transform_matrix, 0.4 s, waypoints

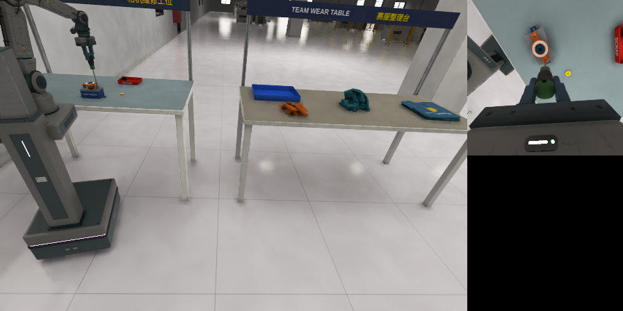R 399 -217 1111, 0 0 -100, 85 -53 0, 31. Base. Camera -1375 -693 1476, 80 -24 -55, -25 -97 6
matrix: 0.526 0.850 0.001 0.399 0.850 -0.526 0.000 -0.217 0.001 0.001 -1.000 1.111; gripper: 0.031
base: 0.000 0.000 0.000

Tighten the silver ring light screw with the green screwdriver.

matrix: 0.858 0.514 0.002 0.400 0.514 -0.858 0.009 -0.218 0.006 -0.006 -1.000 1.116; gripper: 0.022
